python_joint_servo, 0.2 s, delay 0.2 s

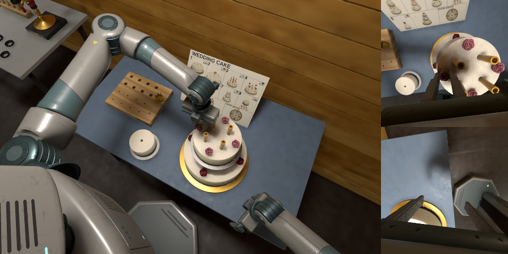R joints 88 53 -124 128 -115 55 -8, 424 -240 151, 0 14 -99, -100 1 0, 128. L joints 94 30 -103 113 88 -78 98, 534 100 288, 0 0 -100, 26 -97 0, 30. Torso joints 787. Base. Camera 231 -172 1116, 30 33 -90, 69 -72 -3
right.servo_j([1.528, 0.923, -2.166, 2.239, -1.999, 0.965, -0.143])
right.gripper.move(0.128)
left.servo_j([1.632, 0.517, -1.803, 1.973, 1.536, -1.363, 1.716])
left.gripper.move(0.030)
torso.move(0.787)
base.move(0.000, 0.000, 0.000)

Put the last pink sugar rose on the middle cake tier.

right.servo_j([1.529, 0.923, -2.166, 2.240, -1.999, 0.965, -0.143])
left.servo_j([1.632, 0.516, -1.802, 1.972, 1.538, -1.365, 1.716])
left.gripper.move(0.047)
